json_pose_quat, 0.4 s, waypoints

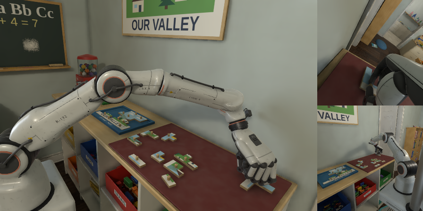R 683 -454 16, 0 1 -100, -14 -99 -1, 0, tips 25 52 154, 26 80 156, 9 62 97, -14 57 86, -30 57 78. Base. Camera 50 -639 479, 63 70 -33, 75 -65 5
{"arm": {"position": [0.683, -0.454, 0.016], "rotation": [0.003, -0.997, 0.071, 0.002], "gripper": 0.000, "thumb": [0.025, 0.052, 0.154], "index": [0.026, 0.080, 0.156], "middle": [0.009, 0.062, 0.097], "ring": [-0.014, 0.057, 0.086], "little": [-0.030, 0.057, 0.078]}, "base": [0.000, 0.000, 0.000]}

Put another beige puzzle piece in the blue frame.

{"arm": {"position": [0.683, -0.453, 0.036], "rotation": [0.004, -0.998, 0.069, 0.002], "thumb": [0.025, 0.056, 0.152], "index": [0.027, 0.075, 0.154], "middle": [0.009, 0.062, 0.091], "ring": [-0.015, 0.059, 0.081], "little": [-0.030, 0.059, 0.073]}}
